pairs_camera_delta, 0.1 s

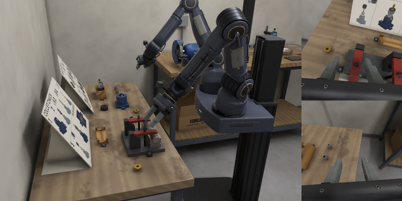R -60 -216 1731, -35 36 86, 88 -19 44, 42. L -7 87 1151, -66 75 1, -41 -37 84, 55. Base. Camera 1542, 0 -92 -40

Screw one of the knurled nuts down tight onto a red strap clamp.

R: position x=-1 y=+0 z=+0 | L: position x=-13 y=+5 z=-17 rotation rx=+0.9 ry=-7.4 rz=-5.2 | base forward=+0 left=+0 turn_left=+0.0
